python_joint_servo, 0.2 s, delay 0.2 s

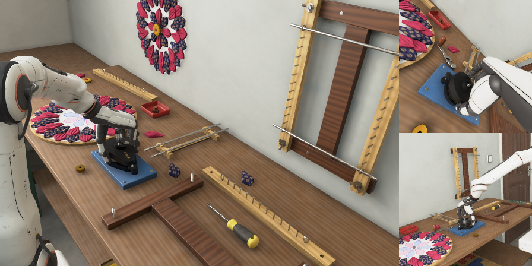R joints -53 5 114 -63 60 63, 473 345 854, 3 -13 -99, 100 -3 3, 55, tips 17 15 176, 21 118 178, 9 64 89, -15 61 79, -31 59 72. Torso joints 335. Base. Camera 7 -564 1524, 57 65 -50, 77 -64 5
arm.servo_j([-0.924, 0.092, 1.981, -1.095, 1.053, 1.096])
arm.gripper.move(0.055)
arm.move_thumb(0.017, 0.015, 0.176)
arm.move_index(0.021, 0.118, 0.178)
arm.move_middle(0.009, 0.064, 0.089)
arm.move_ring(-0.015, 0.061, 0.079)
arm.move_little(-0.031, 0.059, 0.072)
torso.move(0.335)
base.move(0.000, 0.000, 0.000)

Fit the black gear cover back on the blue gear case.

arm.servo_j([-0.923, 0.099, 1.975, -1.089, 1.053, 1.091])
arm.gripper.move(0.057)
arm.move_thumb(0.017, 0.013, 0.176)
arm.move_index(0.021, 0.120, 0.178)
arm.move_ring(-0.015, 0.062, 0.079)
arm.move_little(-0.030, 0.059, 0.073)
